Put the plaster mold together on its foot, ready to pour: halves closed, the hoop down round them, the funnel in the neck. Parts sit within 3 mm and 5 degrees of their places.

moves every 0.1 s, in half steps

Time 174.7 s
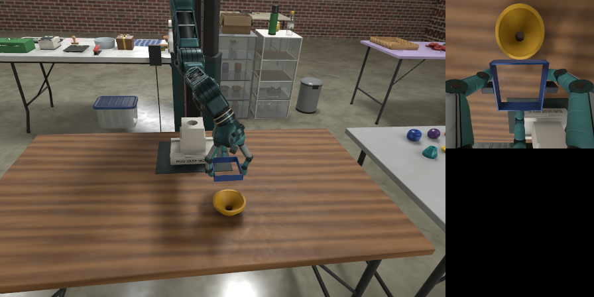C533 R509630424500600500407500538094t500443652i549528652m454526653e475570494

Ri465471489m530481492
Ri465471489m530481492
Ri465471489m530481492
Ri465471489m530481492
Ri465471488m530481492
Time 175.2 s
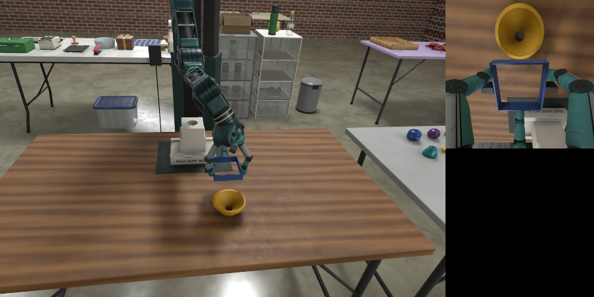C533 R509630424500600500407500538094t500443652i549528652m454526653e475570494

Ri465471488m530481492 B500500500
R494492509i465471488m529481492
R486482521i465471488m529481492
R474472537500500498500t500532494i465471488m529481492
R463460552i465471488m529481492
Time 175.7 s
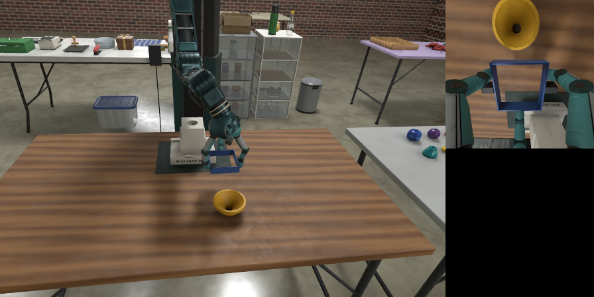C533 R506626428501600500407501538094t500443652i548528652m454526653e473575499

R455450563498500498500i465470488m529481492
R450446570498500498500i465470488m529481492
R449448575500502498500i465470488m529481492
R449450577500502498500i465470489m529481493
R448458581i465470489m528481493
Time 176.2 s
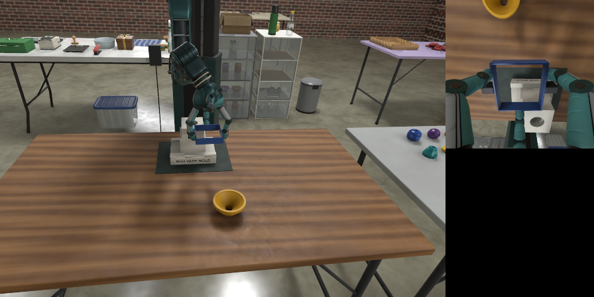C533 R492611449503600496408504538094t500443652i549528652m454526653e466586514

R446468583502500498500i465470489m528482493
R445482586500502498500i465470489m528482493
R445492588500502498500i465470488m528482493
R452502580500502498500i465470488m528482493
R460510569499502496500i465469488m528482493
